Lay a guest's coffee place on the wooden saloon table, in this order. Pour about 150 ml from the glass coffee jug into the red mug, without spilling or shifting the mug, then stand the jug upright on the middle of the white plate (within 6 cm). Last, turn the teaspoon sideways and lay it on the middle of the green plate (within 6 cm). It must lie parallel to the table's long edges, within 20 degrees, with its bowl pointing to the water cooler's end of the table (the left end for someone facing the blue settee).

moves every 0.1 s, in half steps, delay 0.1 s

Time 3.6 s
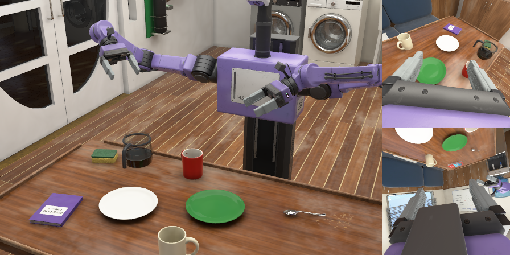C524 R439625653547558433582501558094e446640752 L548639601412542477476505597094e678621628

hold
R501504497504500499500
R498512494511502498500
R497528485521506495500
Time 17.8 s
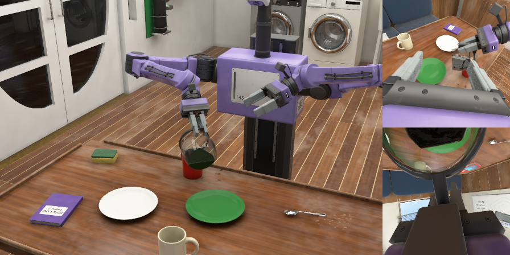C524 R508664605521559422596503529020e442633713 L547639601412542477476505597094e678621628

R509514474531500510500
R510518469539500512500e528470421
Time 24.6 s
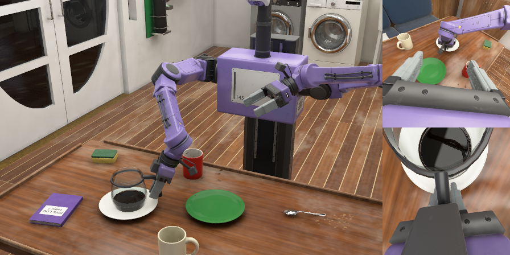C524 R466710582458591495489501599034e476632663 L548639601412542477476505597094e678621628

R501502502501500497500 L536534475503504486500e517546500
R501502502502500496500 L554554461504506478500e519562499
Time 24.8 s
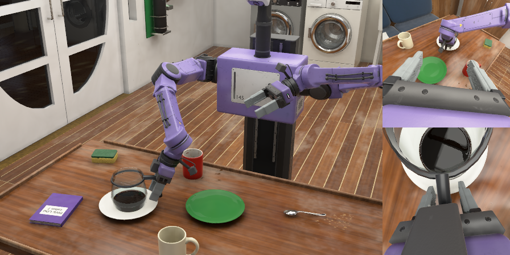C524 R466710583458591495489501599050e476632663 L549640600413543477477505597094e679621629

R507490503 L572574449506508469500
R514472503 L587588439505510465500
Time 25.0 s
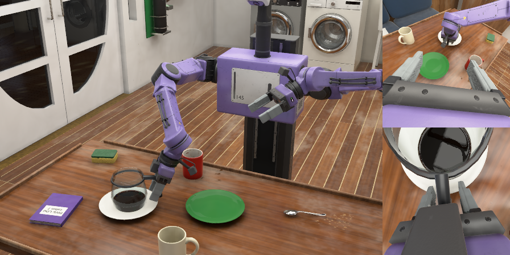C524 R466710583459591495489500599050e476632663 L553644597415549479479505598094e680626628

R524446503 L593598435508512461500
R532424508 L598604434506512459500
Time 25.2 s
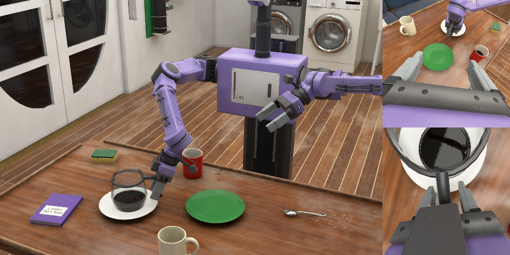C524 R467707583460591495488500599050e476630664 L561653591421559482482506598094e683633630

R534406515498498497500 L598608434508512458500
R535398530495498496500 L596612435508512458460
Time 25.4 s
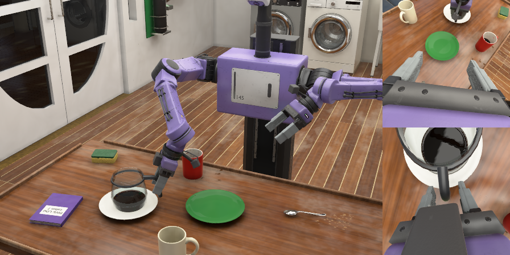C524 R469702583460591495488500599050e476628664 L567659587425565485485505599094e683634630

R529396550488494493500 L593614437508514458460
R521396570482492491500 L590618440508514458462
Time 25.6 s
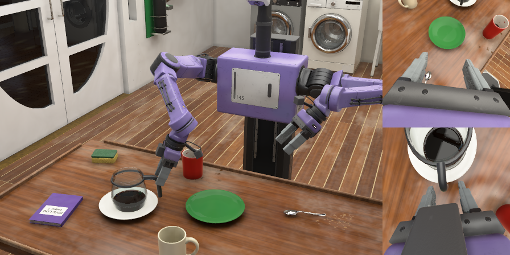C524 R472694585461592493488502599050e475623666 L574667582432573489489504599059e684636630

R509404593476488485500 L586620442508514458500
R499410609472486483500 L581626445508514458500
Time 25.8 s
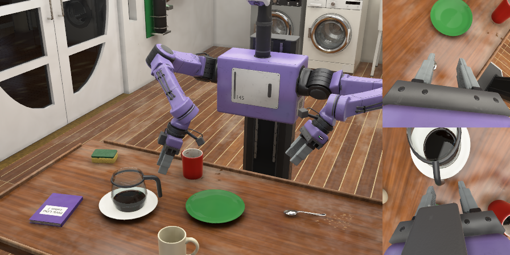C524 R474685592464592486485509598050e467613677 L583679576442581495495503600036e682635629

R491420619468486481500 L571632452509514460500
R487428624466486482500 L561634459509512463500
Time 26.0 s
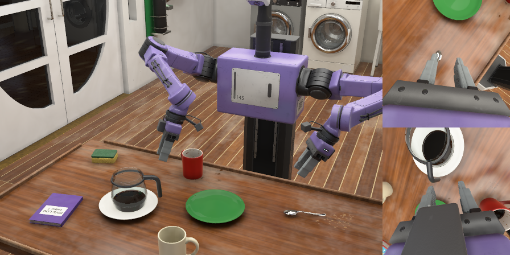C524 R473678601469592477481518597050e458610690 L588689572451587499499501600036e680632626

R489438619469486482500 L548626468508510468500
R488448607473486485500 L536614475505508475500
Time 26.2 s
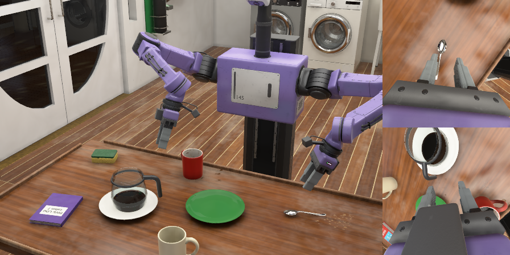C524 R472673610474591467479528594050e451610704 L593699569459591503502498600036e676630622

R491462583479490487500 L523590484503506483500
R493474561484492491500 L513566491
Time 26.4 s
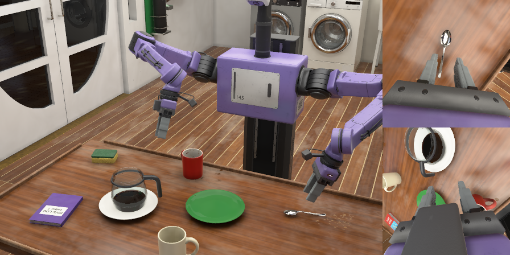C524 R471670616478590462477533592050e449612710 L594705568463593504503497600036e674629621

R497486536 L507540496
L504520495499500498500
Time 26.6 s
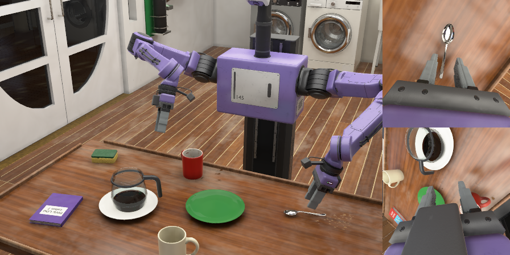C524 R471668622481588457476538589050e446615721 L595711567466594505504496600036e672629618

L502508499
hold
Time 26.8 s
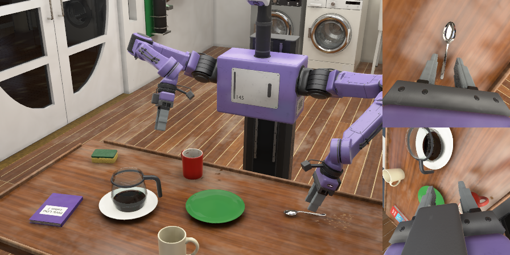C524 R471667622482588457476539589050e445616722 L596712567466594505504496600036e671630618

R498500501
hold
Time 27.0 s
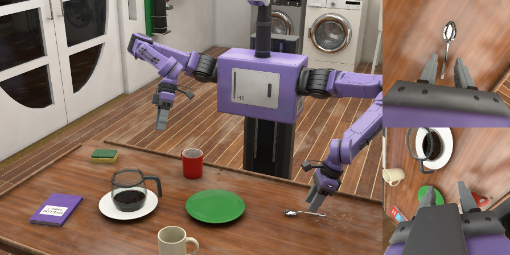C524 R471667622482588457476539589050e445616722 L596712567466594505504496600036e671630618

L500500500500500500492
L498504501498500501500
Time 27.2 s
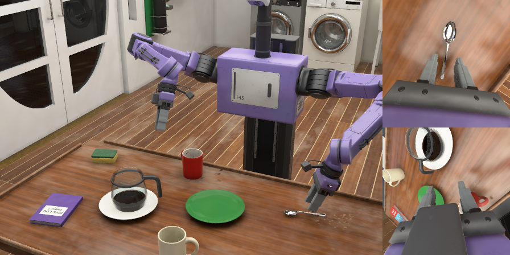C524 R470667622482588457476539589050e445616722 L596712567466594505504496600028e671630618

L497510499498498504500
L496520501499498506500
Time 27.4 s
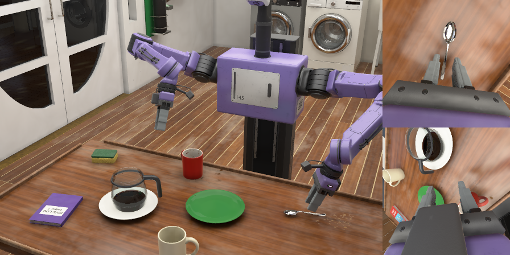C524 R470667622482588457476539589050e445616722 L596712567466594505504497600028e671630618

L497528502498498508500
L497532502
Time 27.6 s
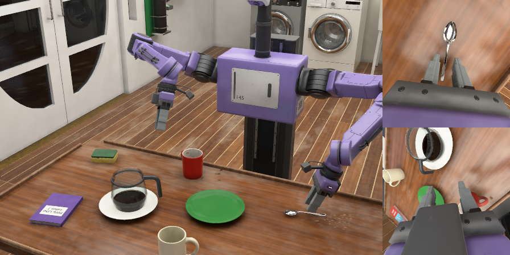C524 R470667622482588457476539589050e445616722 L595714567464593504503497600028e672631618

L497532502497498507500
L496526501
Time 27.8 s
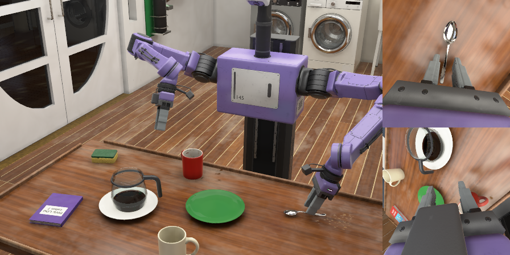C524 R470667622482588457476539589050e445616722 L595716567462593503503498600028e672631618

L498518501
L498510501
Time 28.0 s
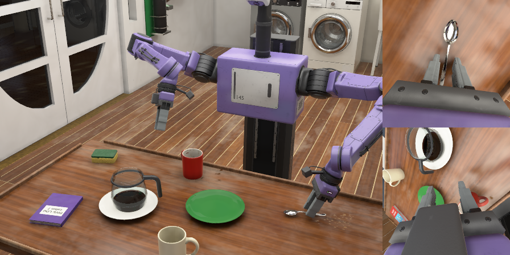C524 R470667622482588457476539589050e445616722 L595719567461592503503498600028e672632617

hold
hold
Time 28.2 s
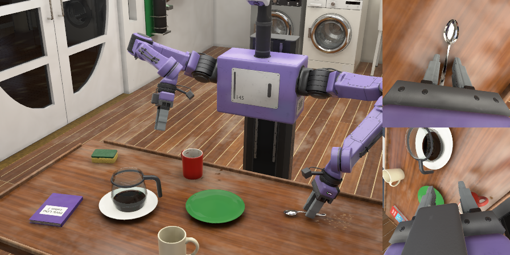C524 R470667622482588457476539589050e445616722 L595719567461592502503499600028e672633617

L500502500500500500472
hold
